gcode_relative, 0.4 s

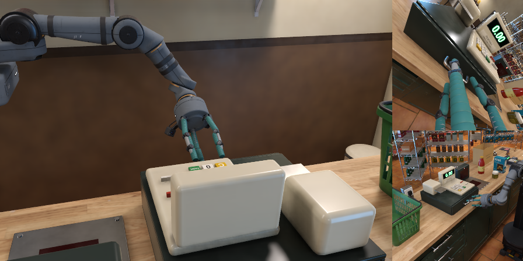R 660 -288 982, -1 -91 -42, 0 -42 91, 71. Camera 385 -1090 1469, 26 86 -43, 96 -29 1

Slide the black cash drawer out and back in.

G91 G1 X0.6 Y57.9 Z37.1 A0.1 B-0.3 C-0.4 S127.5
